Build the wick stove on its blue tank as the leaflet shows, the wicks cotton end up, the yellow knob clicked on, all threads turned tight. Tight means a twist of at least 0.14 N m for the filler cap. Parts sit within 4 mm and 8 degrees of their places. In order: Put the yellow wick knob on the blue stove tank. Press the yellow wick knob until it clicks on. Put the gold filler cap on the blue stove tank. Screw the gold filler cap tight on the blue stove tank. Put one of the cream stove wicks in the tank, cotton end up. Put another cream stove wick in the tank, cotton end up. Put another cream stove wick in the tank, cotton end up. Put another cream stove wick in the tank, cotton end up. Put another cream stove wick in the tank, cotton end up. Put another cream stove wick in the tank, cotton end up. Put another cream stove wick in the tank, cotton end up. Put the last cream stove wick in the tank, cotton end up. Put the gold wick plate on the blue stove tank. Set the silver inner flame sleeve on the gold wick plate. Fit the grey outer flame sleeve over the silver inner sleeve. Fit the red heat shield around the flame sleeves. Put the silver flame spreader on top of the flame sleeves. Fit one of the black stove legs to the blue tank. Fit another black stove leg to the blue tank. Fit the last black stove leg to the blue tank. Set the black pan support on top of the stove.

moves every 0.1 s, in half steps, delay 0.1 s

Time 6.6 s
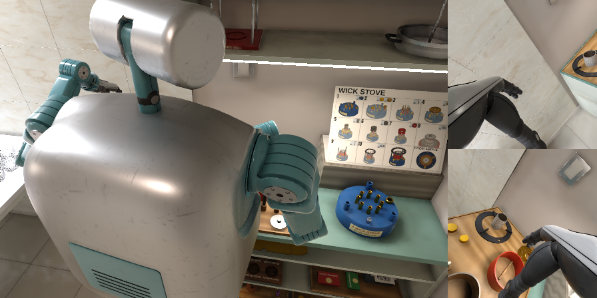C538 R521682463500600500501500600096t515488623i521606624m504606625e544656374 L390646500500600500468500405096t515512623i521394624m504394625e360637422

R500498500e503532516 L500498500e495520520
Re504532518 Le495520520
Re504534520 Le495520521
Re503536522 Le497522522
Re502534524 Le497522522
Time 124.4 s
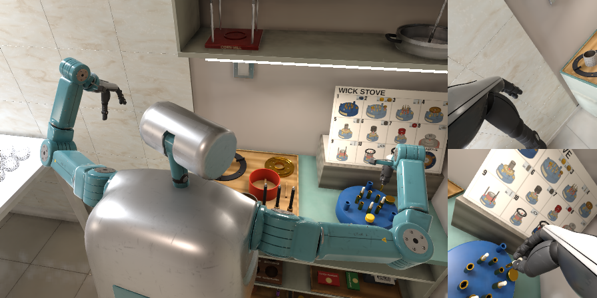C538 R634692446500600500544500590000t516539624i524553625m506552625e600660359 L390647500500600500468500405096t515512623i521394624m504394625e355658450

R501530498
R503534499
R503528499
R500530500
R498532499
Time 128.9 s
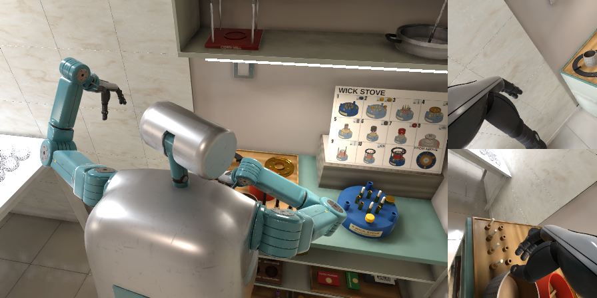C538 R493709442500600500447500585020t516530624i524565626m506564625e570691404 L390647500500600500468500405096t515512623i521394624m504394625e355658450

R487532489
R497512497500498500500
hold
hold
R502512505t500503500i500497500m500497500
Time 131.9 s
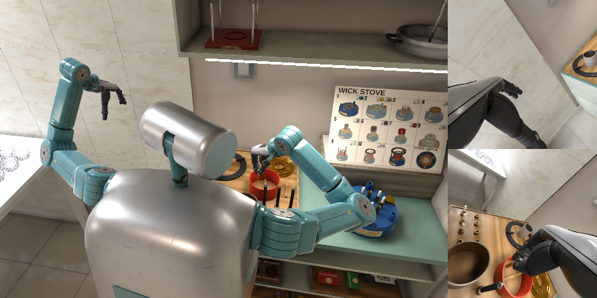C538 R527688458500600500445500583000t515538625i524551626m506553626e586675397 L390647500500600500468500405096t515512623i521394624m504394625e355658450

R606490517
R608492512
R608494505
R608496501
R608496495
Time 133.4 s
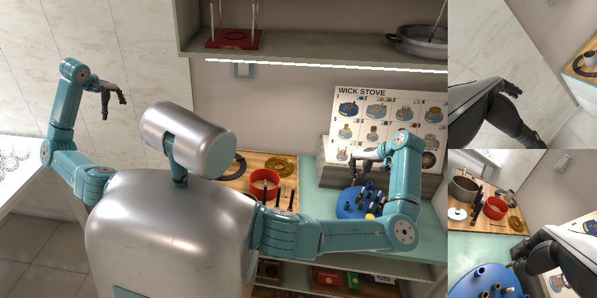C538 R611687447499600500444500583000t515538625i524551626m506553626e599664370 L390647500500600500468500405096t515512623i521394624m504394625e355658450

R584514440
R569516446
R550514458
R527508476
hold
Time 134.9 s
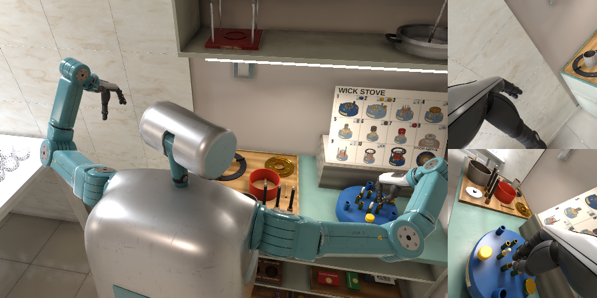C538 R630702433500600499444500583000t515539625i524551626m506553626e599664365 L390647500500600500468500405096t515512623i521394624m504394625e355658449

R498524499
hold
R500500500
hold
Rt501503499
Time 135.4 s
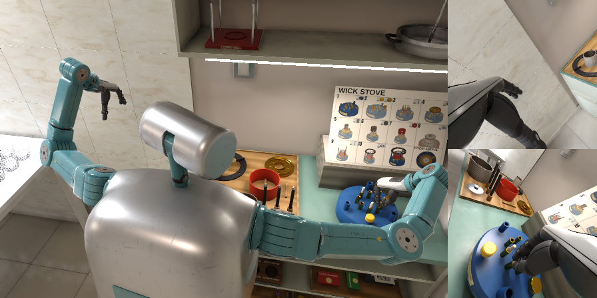C538 R630707433500600500444500583000t515539625i524551626m506553626e599666364 L390647500500600500468500405096t515512623i521394624m504394625e355658449

R500498500t501500499i500501500m500501499
Rt501495500i501508501m500507500
R500498500t500492500i500513500m500510500
R500494500t500492500i501512499m500510500
R500476500i499507499m500505500
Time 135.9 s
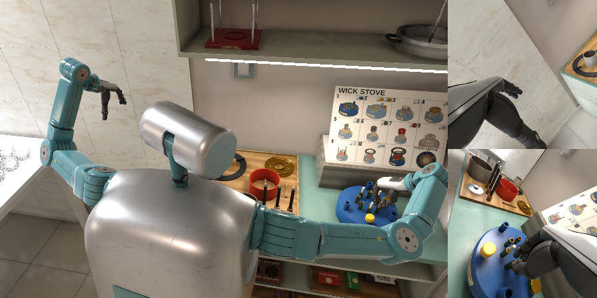C538 R630706433500600499444500583012t515533624i524559626m506561625e599666364 L390647500500600500468500405096t515512623i521394624m504394625e355658449

R497460501
R482452509500498500500
R463456517
R444462523500496500500
R427468528500496500500
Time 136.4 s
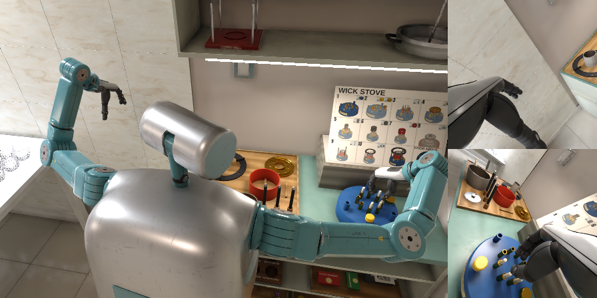C538 R624696435500600499443500582020t515530624i523564625m506564625e599663364 L390647500500600500468500405096t515512623i521394624m504394625e355658449

R413472531500496500500
R402474532501496503500
R399476531501494503500e501498498
R395480528
R394484525500494500500
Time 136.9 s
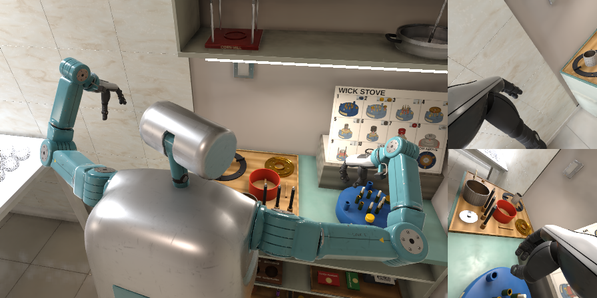C538 R600689443500600499439501579020t515530624i523564625m506564625e599663362 L390647500500600500468500405096t515512623i521394624m504394625e355658449

R395486523502494501500
R394488521501494503500
R392490518
R390492517499494502500
R392496514
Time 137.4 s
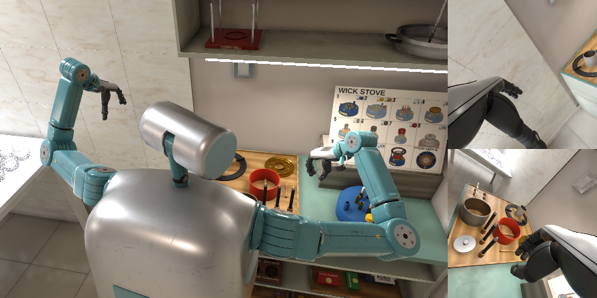C538 R571685448500600500436501577020t515530624i523564625m506564625e598666367 L390647500500600500468500405096t515512623i521394624m504394625e355658449

R392500512502494501500
R391502509502494501500
R390506507501494503500
R391510503499494502500
R392514499
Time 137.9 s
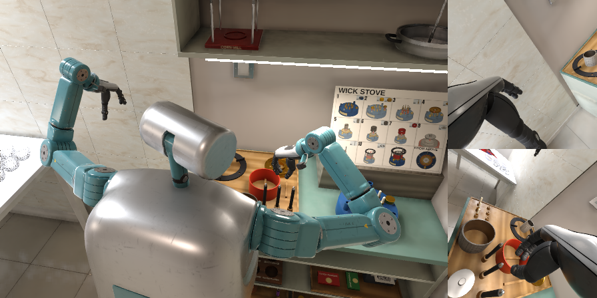C538 R542686451500600500432500573020t515530624i523564625m506564625e594671381 L390647500500600500468500405096t515512623i521394624m504394625e355658449

R393518497500496500500
R394520495502494501500
R393524493501494503500
R396530490499494502500
R398534488500494500500
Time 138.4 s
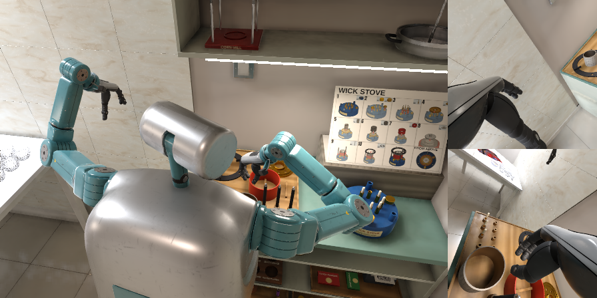C538 R513692449500600500429500570020t515530624i523564625m506564625e585678397 L390647500500600500468500405096t515512623i521394624m504394625e355658449

R401540487
R402546483502496501500
R409556481502494501500
R420564481499494502500
R442564484499496502500
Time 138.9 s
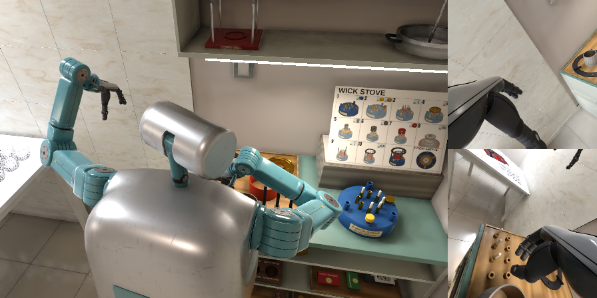C538 R486706444500600500425500566020t515530624i523564625m506564625e566689410 L390647500500600500468500405096t515512623i521394624m504394625e355658449

R466556488500496500500
R485534495
R496512499
hold
hold
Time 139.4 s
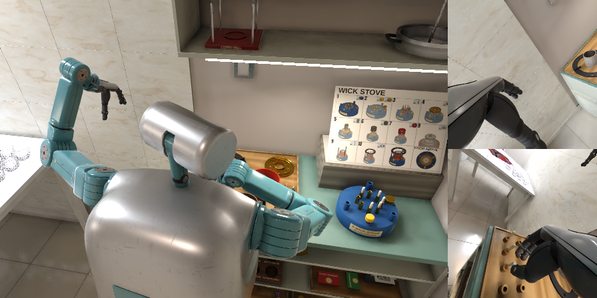C538 R481714443500600500424500565020t515530624i523564625m506564625e563694408 L390647500500600500468500405096t515512623i521394624m504394625e355658449

R502512501t500503500i500498500m500497500
R501524503501500503500t500505500i500495500m500495500
R499530502m500495500
R500526500t500504500i500495500m500495500
R500516500t500504500i500495500m500495500
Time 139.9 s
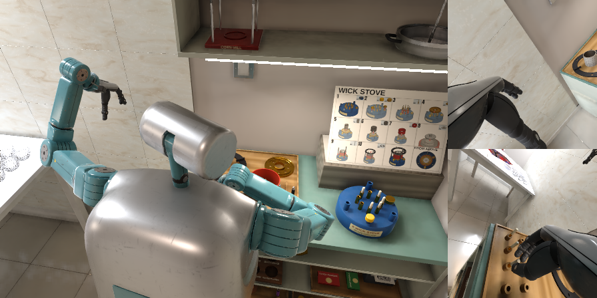C538 R481719443499600500424499565011t515534624i523560625m506559625e564696406 L390647500500600500468500405096t515512623i521394624m504394625e355658449

Rt500504500i500495500m500495500
Rt500504500i500495500m500494500
Rt500504500i500495500m500495500
Rt500501499i500499499m500499499
Rt500502499
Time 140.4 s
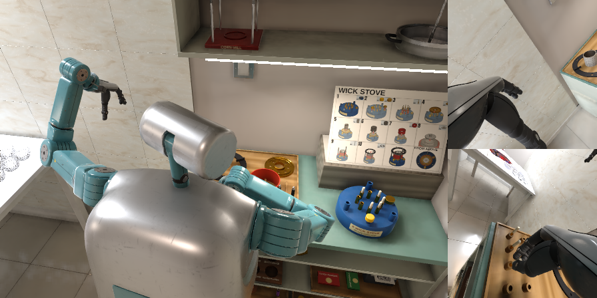C538 R481720443499600500424499565000t515538625i524553626m507553626e564697405 L390647500500600500468500405096t515512623i521394624m504394625e355658449

Ri500500499m500500499
R500496500t500503500i500498500m500498500
R500472500
R500442500
R500422500e496458541
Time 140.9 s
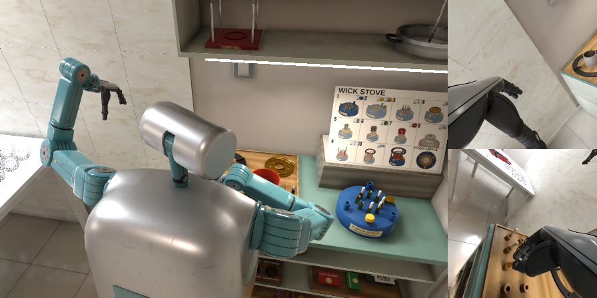C538 R481716443499600500424499565000t515538625i524553626m507553626e564696406 L390647500500600500468500405096t515512623i521394624m504394625e355658449

R506414502501502498500
R523420514500510500500
R543432529498520499500
R567452544498530499500
R588472551500536500500
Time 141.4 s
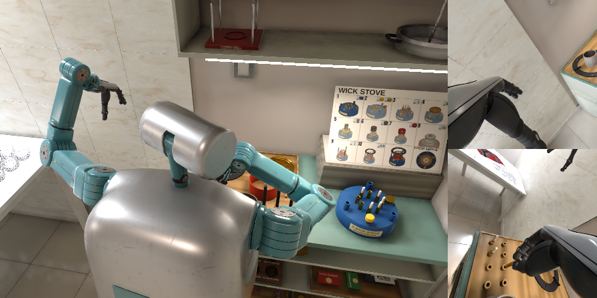C538 R487696448500600500431499572000t515538625i524553626m507553626e565684414 L390647500500600500468500405096t515512623i521394624m504394625e355658449

R599484551500538500500
R603488546500538500500
R605492540500538500500
R607494533500536500500
R609494527501536498500
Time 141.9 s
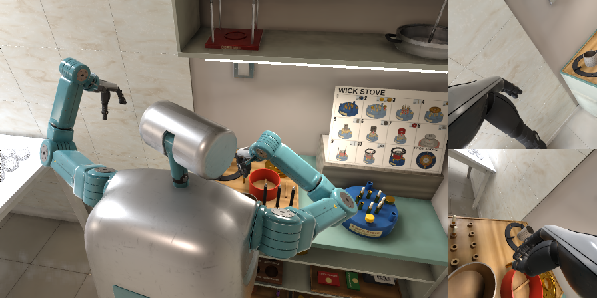C538 R514692460499600500460500592000t515538625i524553626m507553626e577680406 L390647500500600500468500405096t515512623i521394624m504394625e355658449

R611494521501538498500
R611496515500538500500
R611496510500538500500
R611496504501538498500
R613498497501538498500
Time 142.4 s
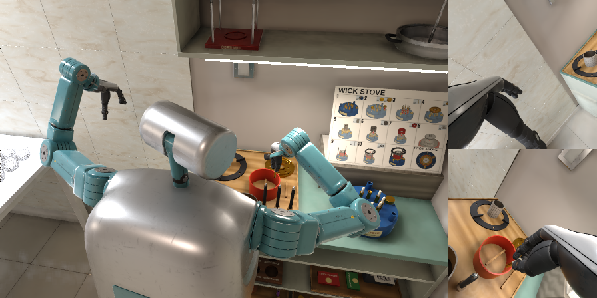C538 R544691465499600500494500600000t515538625i524553626m507553626e588676393 L390647500500600500468500405096t515512623i521394624m504394625e355658449

R612498488500538500500
R611498483498538499500
R610498476499538497500
R607500471501538498500
R605500464500538500500
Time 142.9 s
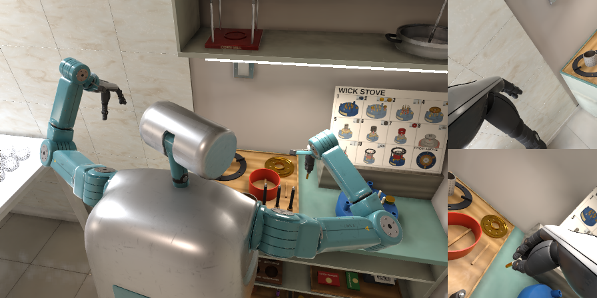C538 R577690460499600501532500595000t515538625i524553626m507553626e596671375 L390647500500600500468500405096t515512623i521394624m504394625e355658449

R605500460500538500500
R602500455500536500500
R600500448498536499500e512460434
R596502442498538499500
R589502438501538498500
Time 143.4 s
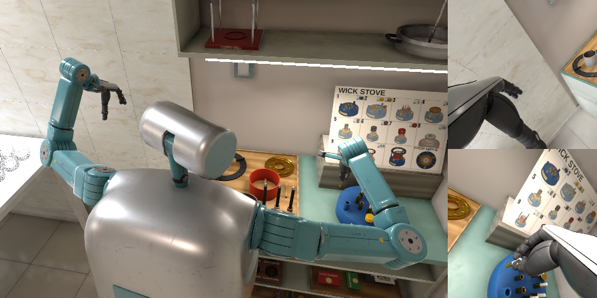C538 R601690449499600500559501580000t515538625i524553626m507553626e599664361 L390646500500600500468500405096t515512623i521394624m504394625e355658449

R575504443501532498500
R555506456500524500500
R530506474
R510502491498504499500
hold
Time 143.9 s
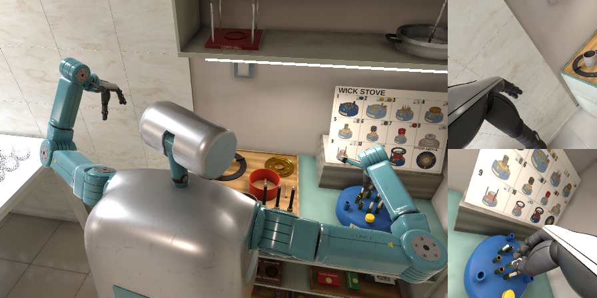C538 R616691437499600501575500566000t515538625i524553626m507553626e599654348 L390647500500600500468500405096t515512623i521394624m504394625e355658449

hold
R500516500
R499532502
R501536503
R502532501
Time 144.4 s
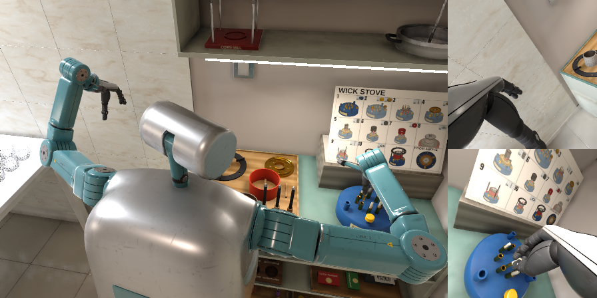C538 R616696438500600500575501566000t515538625i524553626m507553626e599655348 L390647500500600500468500405096t515512623i521394624m504394625e355658449

R500530500
R498534499
R498538499
R498536499
R500522500
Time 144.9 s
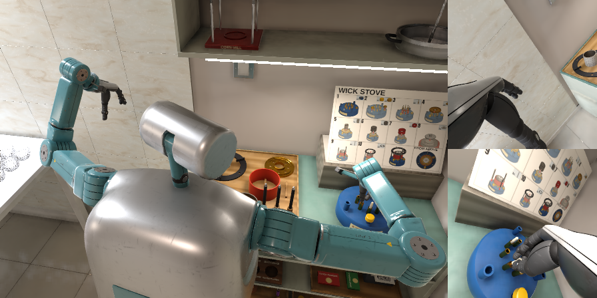C538 R616705438500600500575501566000t515538625i524553626m507553626e599656348 L390647500500600500468500405096t515512623i521394624m504394625e355658449

R500508500
hold
hold
Rm500498499
R500498500t500500499i500502500m500501499
Rt500495500i500509501m500507500
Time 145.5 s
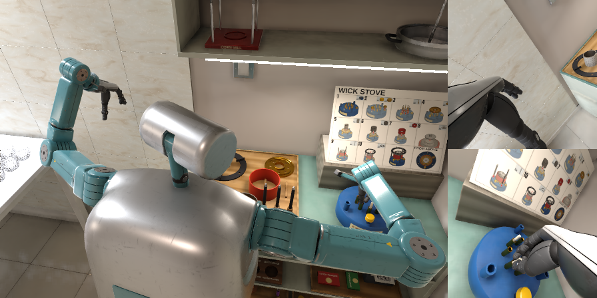C538 R616706438500600500575500566000t515538625i524553626m507553626e599656348 L390647500500600500468500405096t515512623i521394624m504394625e355658449

R500494500t500492499i500510500m500511500
R500476500t500492500i500509500m500510500
R497458503
R482454515500492500500i500502500m500502500
R464464530500484500500
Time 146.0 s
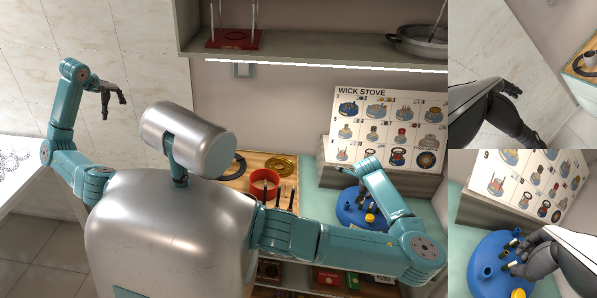C538 R615700438500600500575500566020t515530624i524564626m507565625e599656348 L390646500500600500468500405096t515512623i521394624m504394625e355658449

R445480543500478500500
R429496552500474500500
R415504556500468500500
R405508556500466500500
R400510552500466500500e490536560
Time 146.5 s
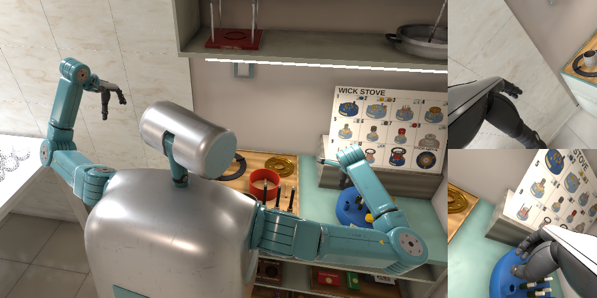C538 R598697450500600500557500582020t515529624i524564626m507565626e599665359 L390647500500600500468500405096t515512623i521394624m504394625e355658449

R396510549500464500500
R395506542502464501500
R392506537502464501500
R390508530500464500500
R389508527500464500500
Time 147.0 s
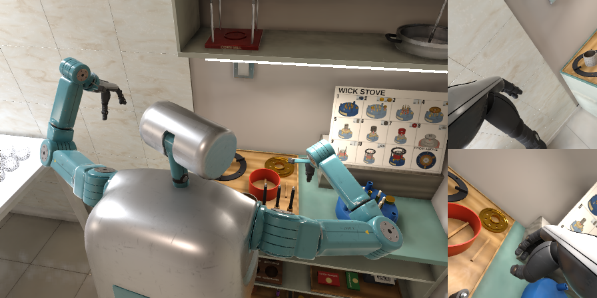C538 R569699462500600500528500596020t515529624i524564626m507565626e595675375 L390646500500600500468500405096t515512623i521394624m504394625e355658449

R389508521500466500500
R387508514499466502500
R387510508499464502500
R386508505502464501500
R386508499502464501500
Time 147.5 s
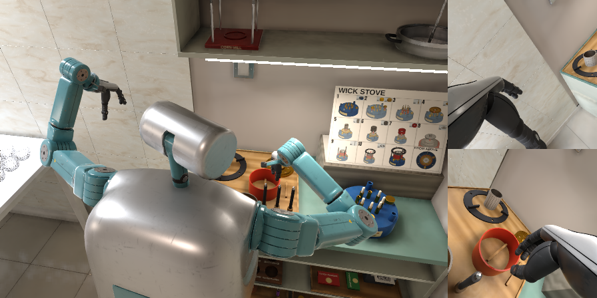C538 R536702466500600500492500600020t515529624i524564626m507565626e584683393 L390647500500600500468500405096t515512623i521394624m504394625e355658449

R388510493500464500500e464514549
R388512487499466502500e461512546
R388512483499466502500
R390512477500464500500
R391514471500464500500
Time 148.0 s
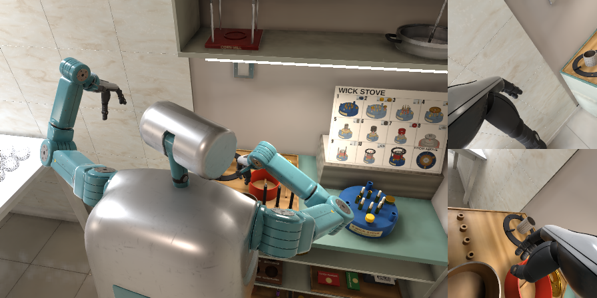C538 R506705462500600500460500592020t515529624i524564626m507565626e573687406 L390647500500600500468500405096t515512623i521394624m504394625e355658449

R393516466499464502500
R395518460499464502500
R397520454500466500500
R402522452500466500500
R422526456499470502500
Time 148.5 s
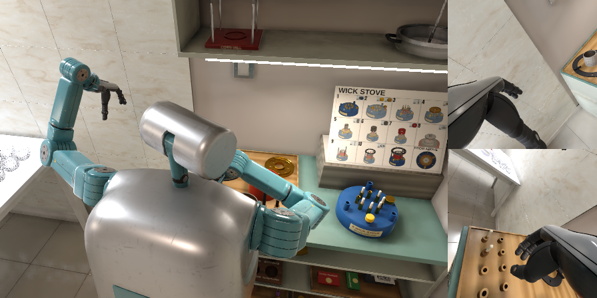C538 R481709452501600500435500576020t515529624i524564626m507565626e561691412 L390647500500600500468500405096t515512623i521394624m504394625e355658449

R445528464499478502500
R471518480502488501500
hold
hold
hold
R499514496497500501500t500505500i500494500m500494500
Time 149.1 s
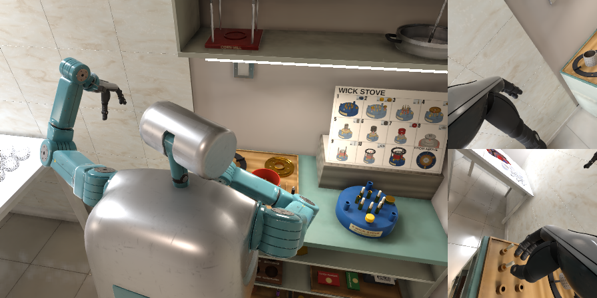C538 R471714446500600501425500567020t515529624i524564626m507565626e554694414 L390647500500600500468500405096t515512623i521394624m504394625e355658449

R498526493
R499530496497500501500t500505500i500493500m500494500
R501526498t500505500i500493500m500494500
R500518500i500493500m500494500
Rt500504500i499493499m500494499
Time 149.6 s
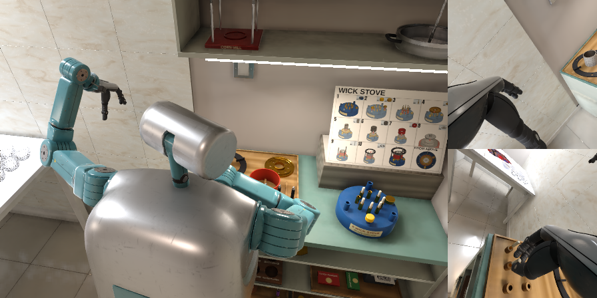C538 R471719445499600499425500567007t516535624i524557626m507558626e555697411 L390647500500600500468500405096t515512623i521394624m504394625e355658449

Rt500505500m500495499
Rt500501499i500498499m500499499
Rt500503499i500498499m499498499
hold
hold
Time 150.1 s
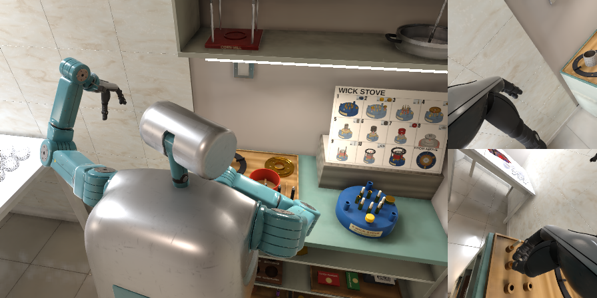C538 R471720445499600499425500567000t516538624i524551625m506554625e555697411 L390647500500600500468500405096t515512623i521394624m504394625e355658449

R500494500
R500472500
R500444500
R501422503
R509416505
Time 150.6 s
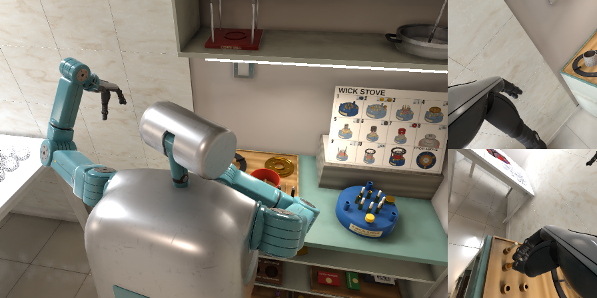C538 R471714445499600499425500567000t516538624i524551625m506553625e554695413 L390647500500600500468500405096t515512623i521394624m504394625e355658449

R538426513
R573442523
R596460529
R602474529
R605482526
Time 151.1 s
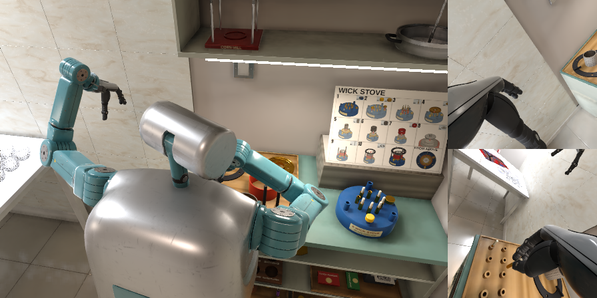C538 R484697449499600499425500567000t516538624i524551625m506553625e562686415 L390647500500600500468500405096t515512623i521394624m504394625e355658449

R608486524
R609490521
R611492517
R611492515
R611494510
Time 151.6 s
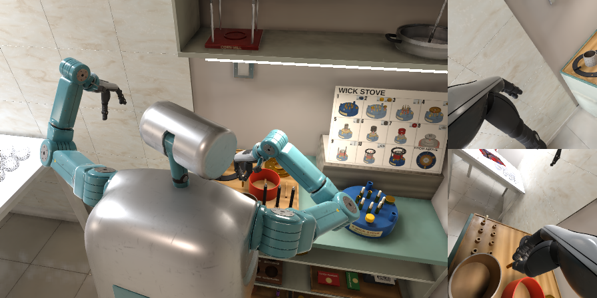C538 R513693455499600499425500567000t516538624i524551625m506553625e580681402 L390647500500600500468500405096t515512623i521394624m504394625e355658449

R611494509501498498500
R612496507
R611496502
R610496500
R611496498
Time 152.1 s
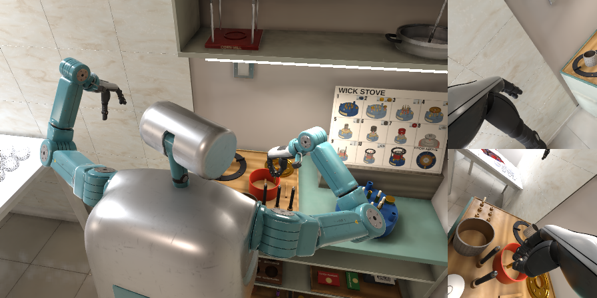C538 R543692458499600500425500566000t516538624i524551625m506553625e590676387 L390647500500600500468500405096t515512623i521394624m504394625e355658449

R611498496
R611498492
R610498487
R611498485
R610498483
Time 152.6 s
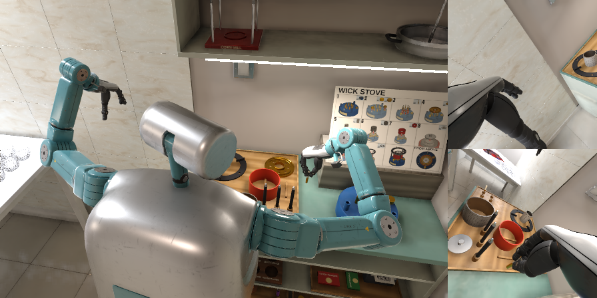C538 R575691456499600500425500566000t516538624i524551625m506553625e596671377 L390647500500600500468500405096t515512623i521394624m504394625e355658449

R610498481
R609500478
R608500476
R603502472
R588504473
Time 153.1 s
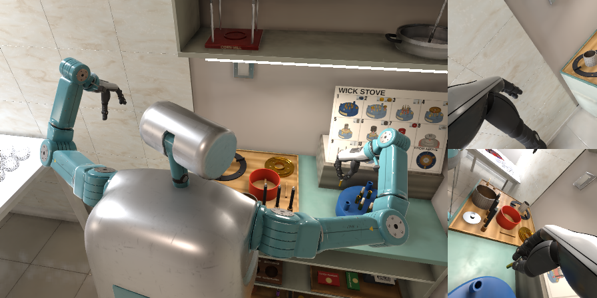C538 R602691451499600500425499566000t516538624i524551625m506553625e597667377 L390647500500600500468500405096t515512623i521394624m504394625e355658449

R567506477
R536504487
hold
hold
R499502502498500499500
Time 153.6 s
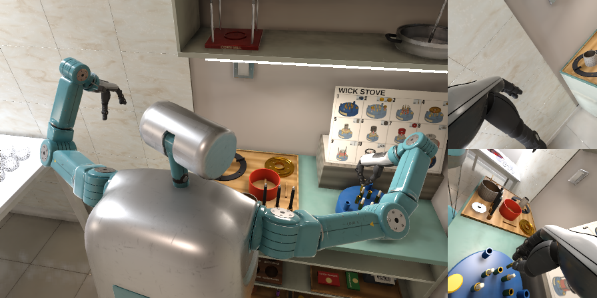C538 R617691446499600500425499566000t516538624i524551625m506553625e597663380 L390647500500600500468500405096t515512623i521394624m504394625e355658449

R500502500
hold
R498502499
R499516497
R500530494
